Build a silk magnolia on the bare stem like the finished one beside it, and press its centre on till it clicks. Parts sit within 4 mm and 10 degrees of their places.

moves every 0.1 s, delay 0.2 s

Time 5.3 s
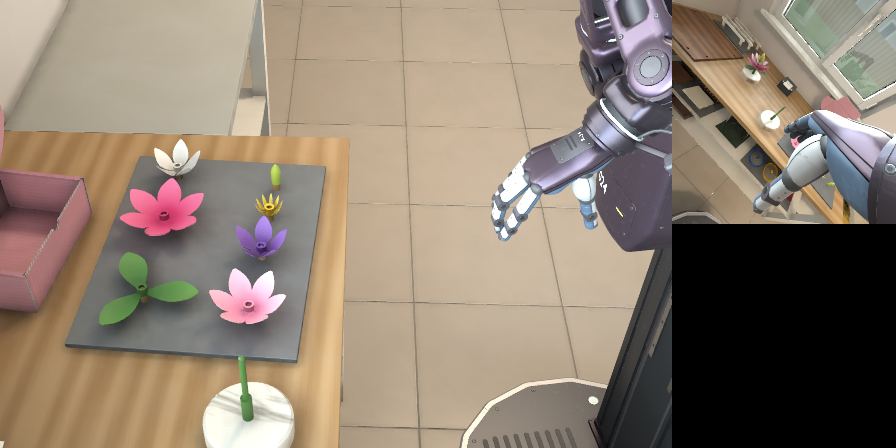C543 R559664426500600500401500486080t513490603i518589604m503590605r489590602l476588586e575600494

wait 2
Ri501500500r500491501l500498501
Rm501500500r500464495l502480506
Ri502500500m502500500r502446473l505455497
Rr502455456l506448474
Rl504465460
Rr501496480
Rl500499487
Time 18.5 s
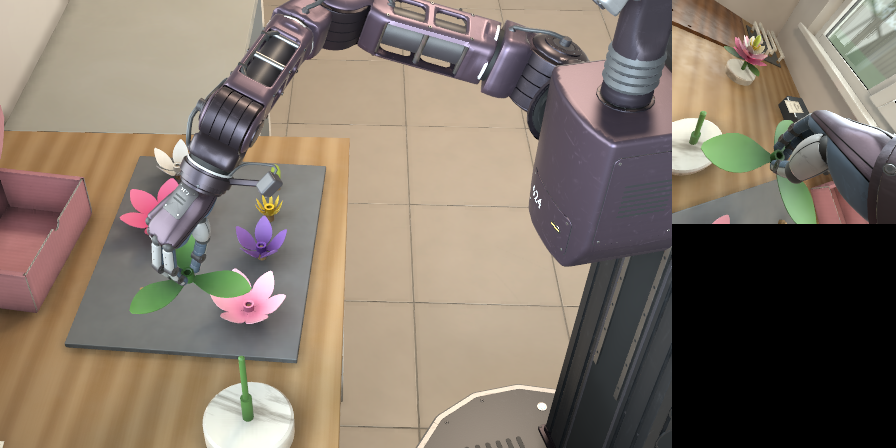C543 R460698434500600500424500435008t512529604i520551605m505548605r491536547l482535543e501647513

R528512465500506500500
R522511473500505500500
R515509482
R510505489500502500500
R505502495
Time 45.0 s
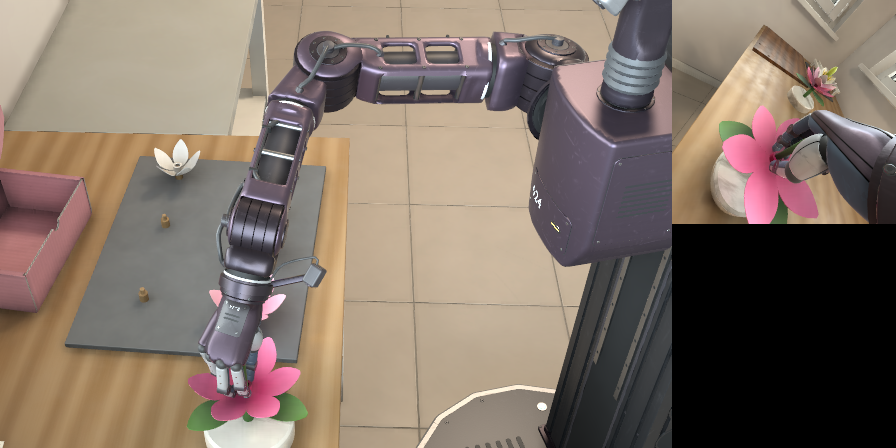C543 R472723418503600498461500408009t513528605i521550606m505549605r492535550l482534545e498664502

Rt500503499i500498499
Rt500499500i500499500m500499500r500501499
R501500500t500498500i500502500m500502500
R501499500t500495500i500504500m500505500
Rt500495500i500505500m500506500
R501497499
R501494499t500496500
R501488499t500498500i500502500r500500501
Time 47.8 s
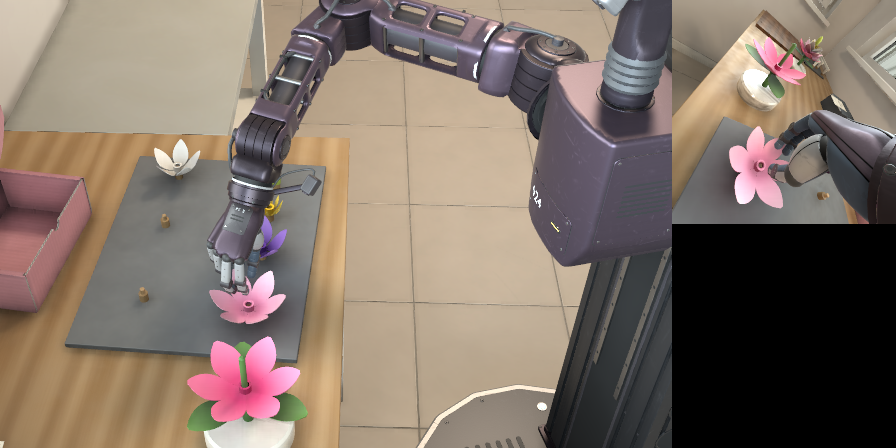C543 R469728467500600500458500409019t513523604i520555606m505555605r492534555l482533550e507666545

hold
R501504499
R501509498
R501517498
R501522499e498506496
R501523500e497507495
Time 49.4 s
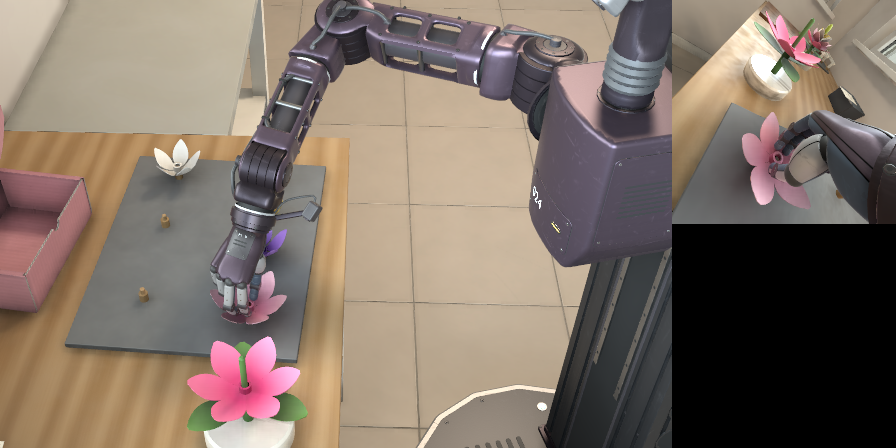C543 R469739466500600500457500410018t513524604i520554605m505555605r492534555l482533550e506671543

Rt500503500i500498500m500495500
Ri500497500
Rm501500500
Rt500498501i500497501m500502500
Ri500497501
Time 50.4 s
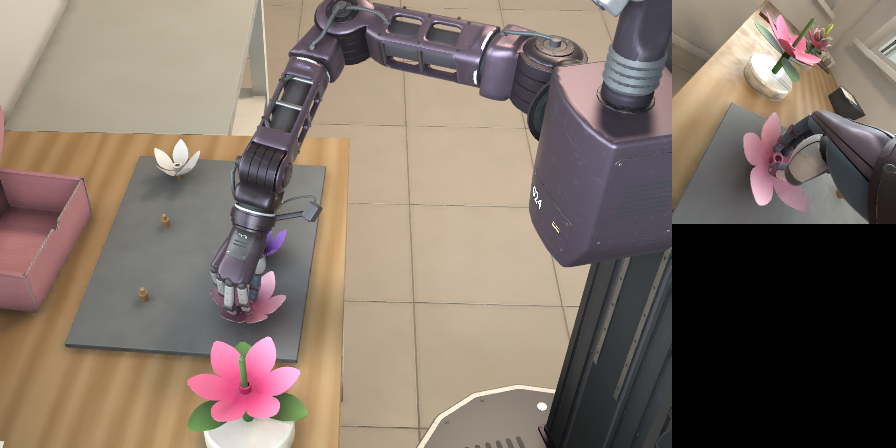C543 R469739466500600500457500410013t513525604i520548606m505554605r492534555l482533550e506671543

R501499500t502513496i499495498m500495498
R501492499i498493497
R500482498t502508498r500500498l501500498
R501469497t501505499i499494498m500498500r500500498
R501459493500502500500r500500498l500500498
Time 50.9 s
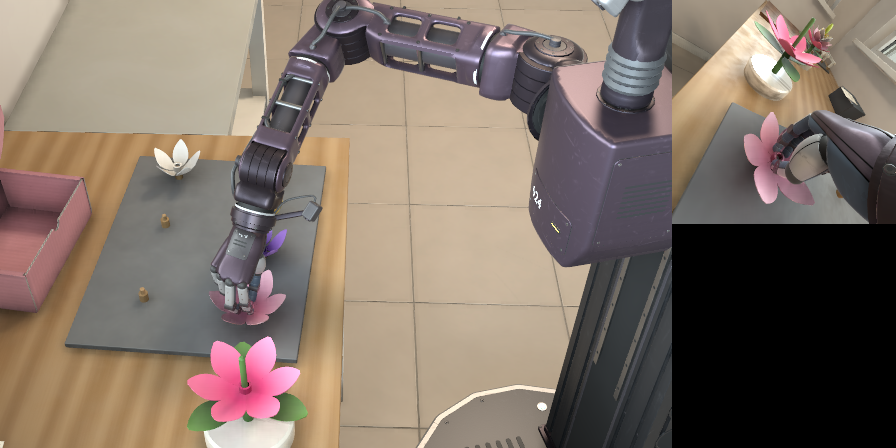C543 R469737466500600501457501410008t512529604i520549605m505551604r492534552l482533547e506670543

R502452487500503500500t502507498r500500498l500500498
R503450479500504500500m500499499r500500498e497473489
R503451470500506500500e495470481
R504455462500507500500
R504461456500508500500r500501499l500501499
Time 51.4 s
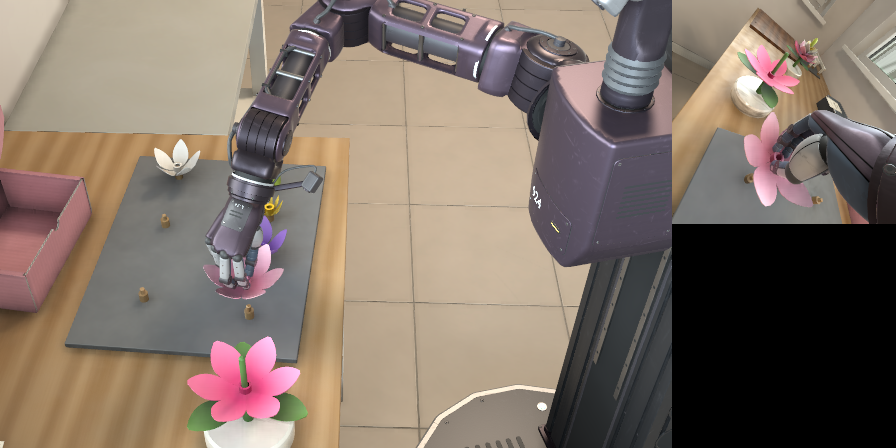C543 R469718461500600500454500411009t513528604i520549605m505551605r492533550l482533545e505658540

R504467452500509500500
R505473448500509501500
R505479446499510501500e494482450
R505486446499510501500r499501499l500501499e497485448
R505492449499509500500
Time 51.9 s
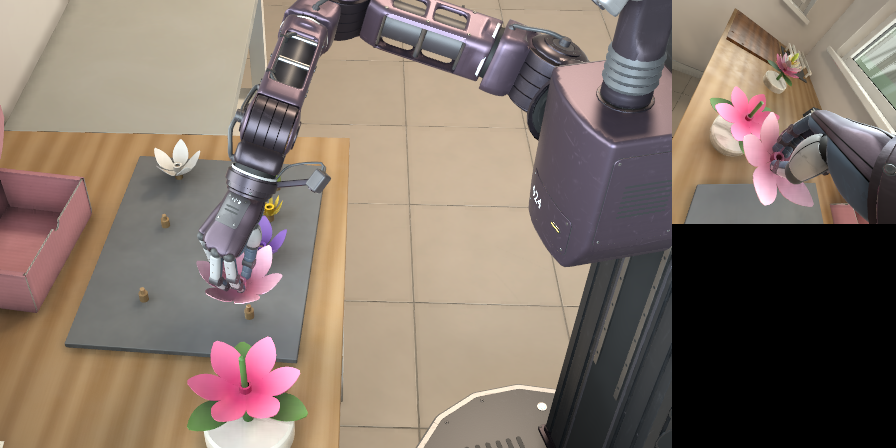C543 R471702439500600501442501419009t513528604i520549605m505551604r492534549l482534544e501648520

R505500456500508500500
R503505467500506500500
R502509480
R502509491
hold
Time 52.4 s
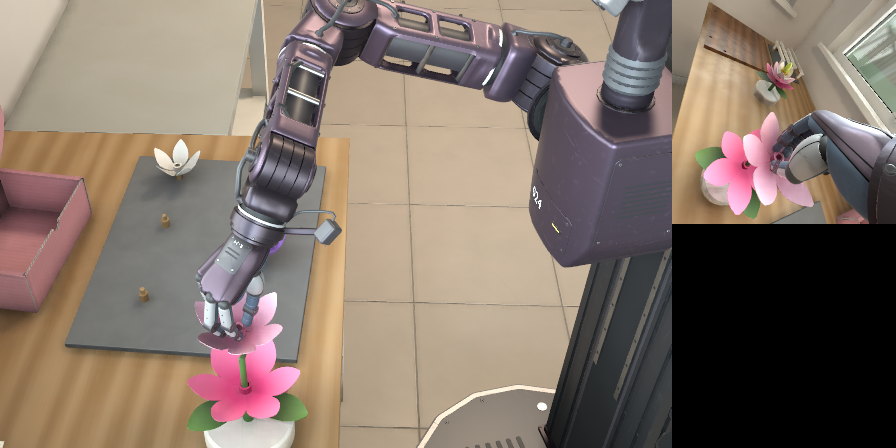C543 R472700419501600500431500427009t513528604i520549605m505551604r491535548l482535543e501647501

R501502500500501501500
R501500500
hold
Rt503507498i498494498r500501500
R501501500499500499500
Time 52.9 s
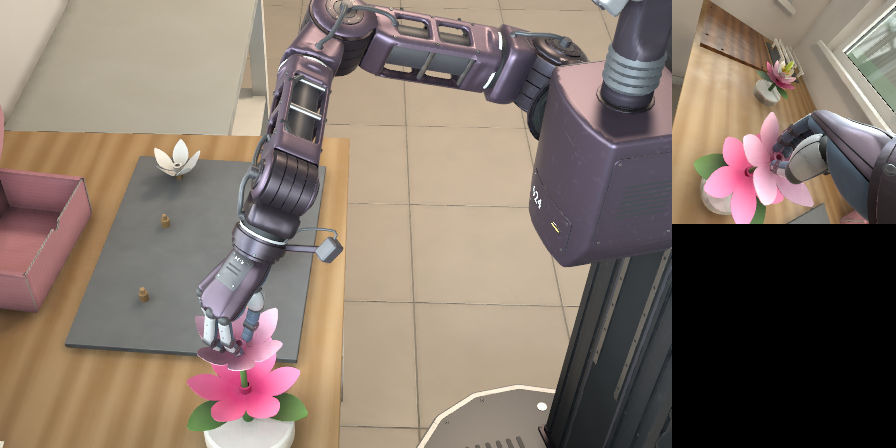C543 R472702417500600500431500428009t513528604i520549605m505551604r491535548l482535543e501648500

R502504500498502499500
R502506501498503498500
R502506501498503498500
R501506501498502498500
R501506500
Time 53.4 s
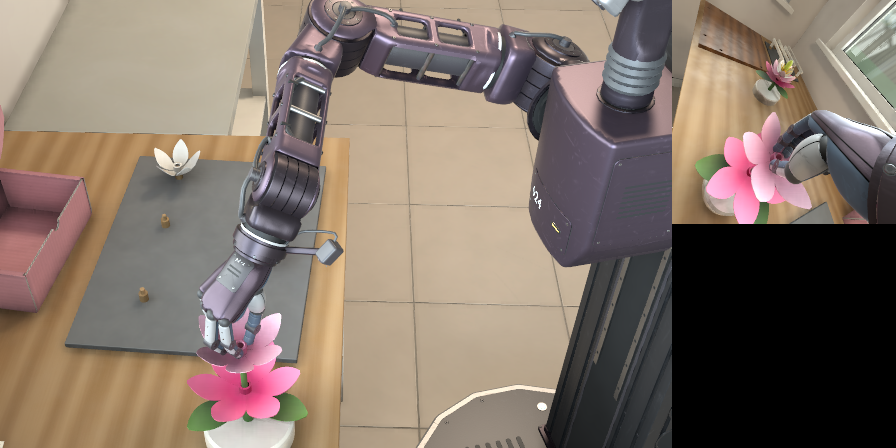C543 R473704418502600497429500430009t514528604i520549606m505550604r491536548l482535543e501649501

R501506499
R502506499
R502505499
hold
R501500500
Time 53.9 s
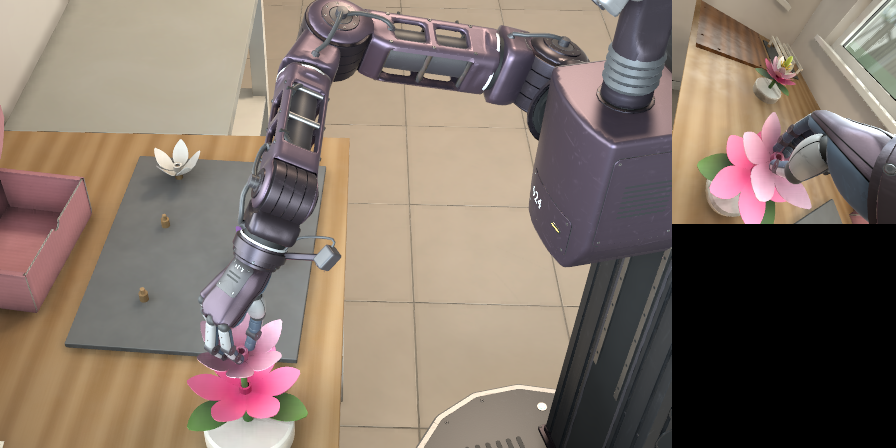C543 R473707418503600496428500431009t514528604i520549606m505550604r491536548l482535543e500651501

Rt501506499
hold
R501500499
R501503499t501505498i499495498m500500501l500500501e500499497
R501508499t501504499i499496499r500500501e500501498
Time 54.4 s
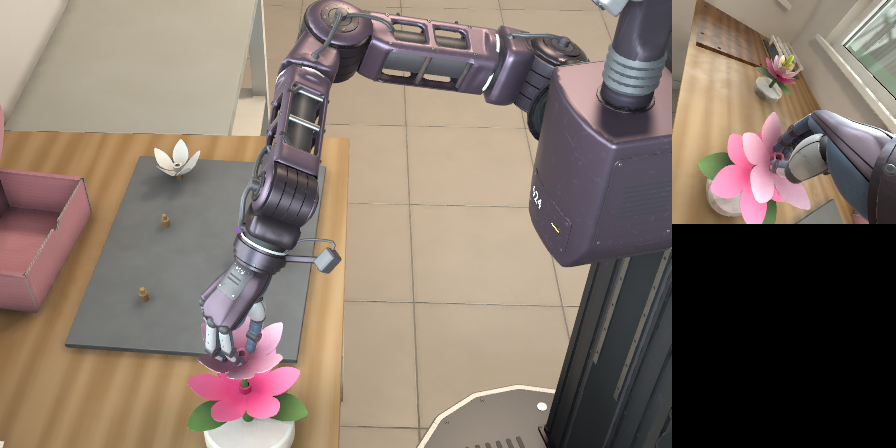C543 R473708418503600496428500431009t513528605i520549605m505550604r491536548l482535543e500651501

R501516500500498501500t500503499m500501500l500499502
R501523500500497501500r500499502
R501524500500497500500
R501521500500498500500t501503499l501500501
R502515500501498500500r500500501
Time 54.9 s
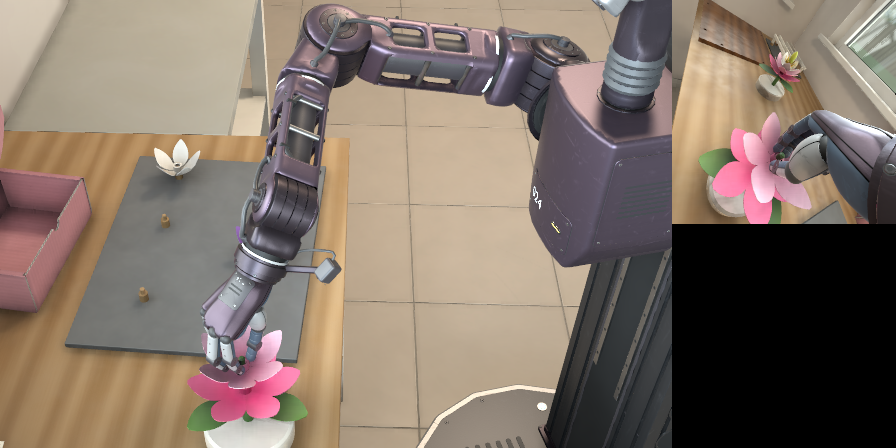C543 R472715418503600496430499429010t513527604i519549606m505552604r492535550l482534545e499655501

R501509500
R501504500
R501502500
hold
hold
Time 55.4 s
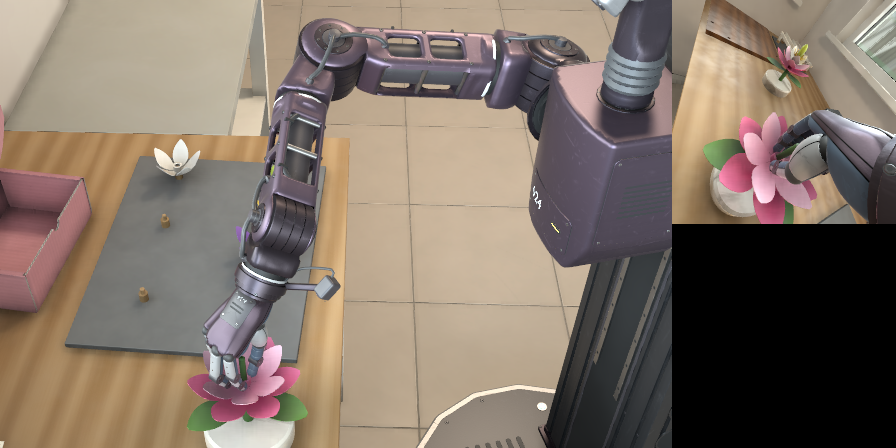C543 R473720418503600497431500427010t513528604i519549606m505552604r492535551l482534546e499658501

R501500500t500501500i500498499
Rt501500500i500500501
R501499500t500498500i500502500m500502500
Rt500497500i500503500m500503500
R501498500m500503500
R501497499t500498500m500499500
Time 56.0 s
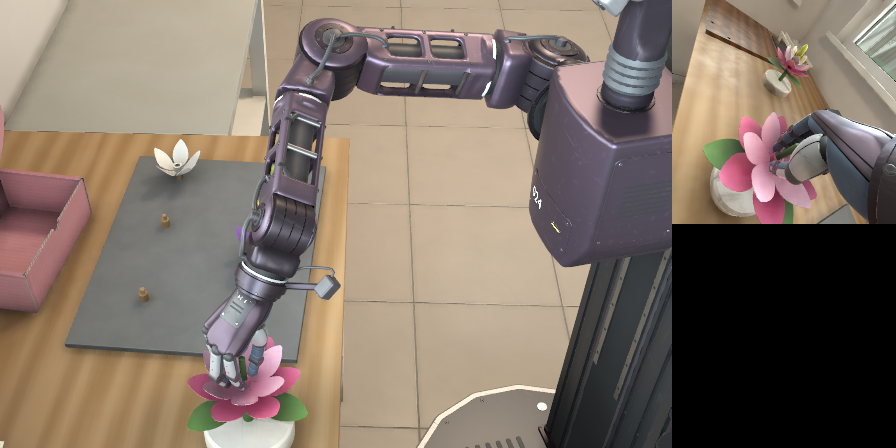C543 R473720418503600497431500427014t513526604i520552606m505554604r492535551l482534546e499658501

R501492499m500499500
R501486499i500503499r500500501l500500501
R501472500m500501500r500500502e503482503
R501460502i500502500m500501501l500500502e505475506
R498453512500503501500r500500502
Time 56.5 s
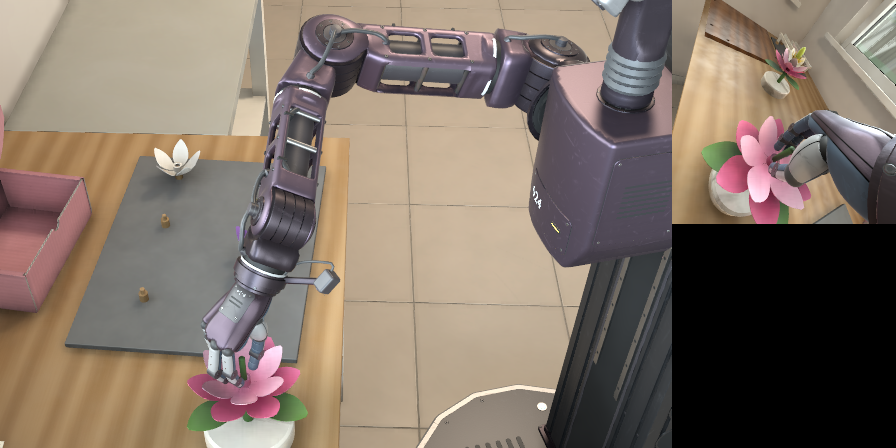C543 R472715418503600497431500427016t513525604i520554605m505553604r492535551l482534546e499655501

R494456525500507500500
R488468541500511500500m500501500r500500502l500500501
R484481552501514500500l500500501
R482492559501515500500e507491544
R482497559501515500500t500499500r500499501e508495543
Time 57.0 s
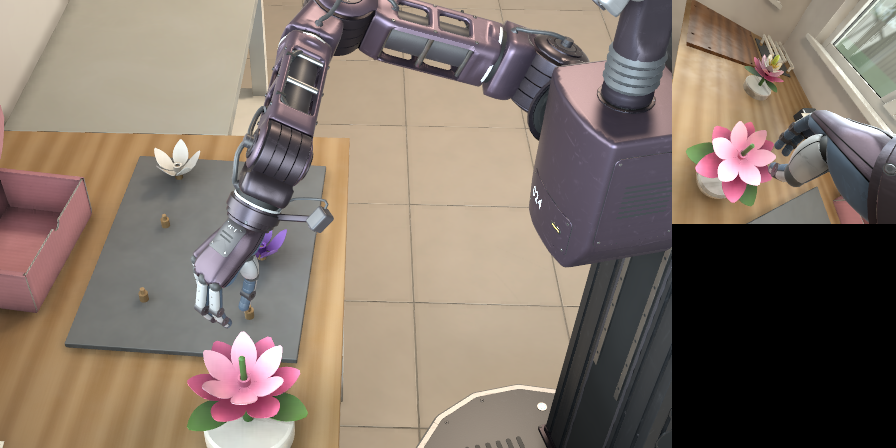C543 R467697435502600497421499439018t513525604i520555606m505555605r492535554l482534548e502645514

R483499559501515500500l500499501e510497542
R483499559501516500500e511499540
R483499559501516499500
R482499558501515500500
R482499559502515500500l501500501
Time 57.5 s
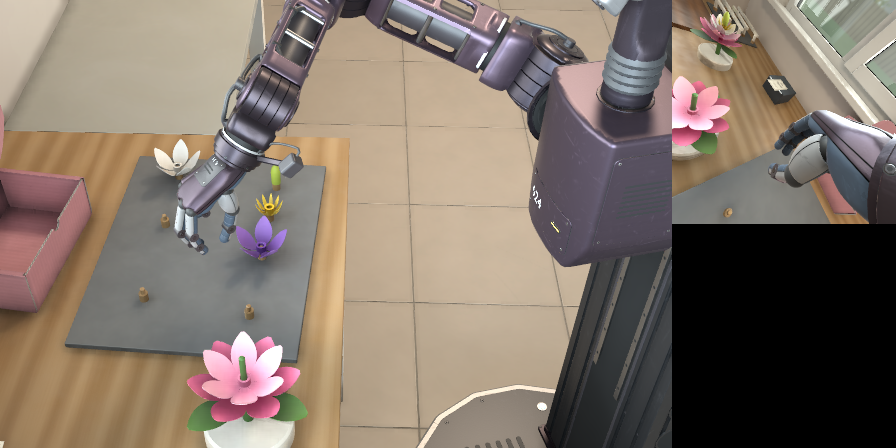C543 R458697463502600497408500461019t513524604i520555606m505555605r492534555l482533549e507644534

R482499559502515500500
R483499558501515500500e515504529
R483500559501515500500e515504527
R483501559501515501500e515505525
R483504559501515500500e513508522
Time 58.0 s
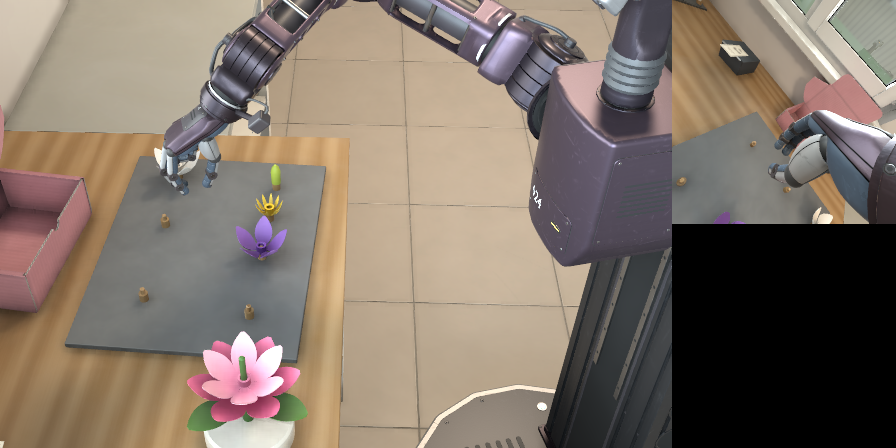C543 R450696489501600498402501482019t513524604i520555606m505555605r492534555l482533550e513646549

R482507558501515501500e511510519
R482510558501515500500e510511517
R483515556501515501500e507513514
R483519555501515500500e506512511
R484525554501514501500
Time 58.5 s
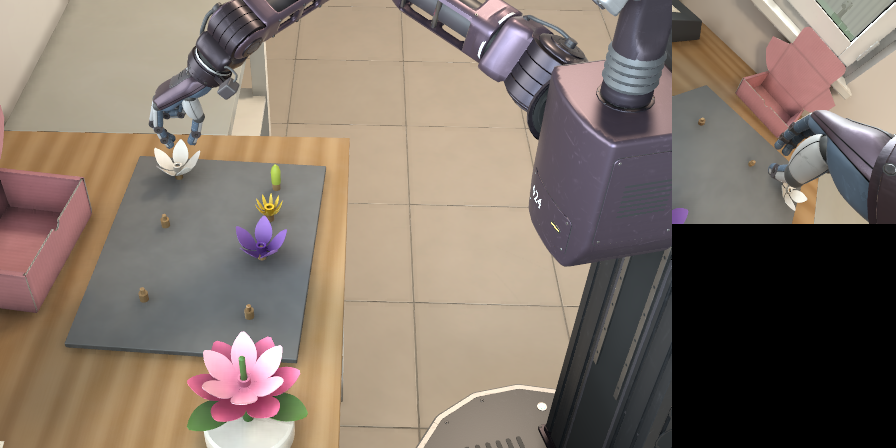C543 R441702520500600499400501509019t513524604i520555606m505555605r492534555l482533550e518651558

R485528551501514501500
R486534548501513501500
R487537542501511500500
R491538532501509500500
R494535521500506501500
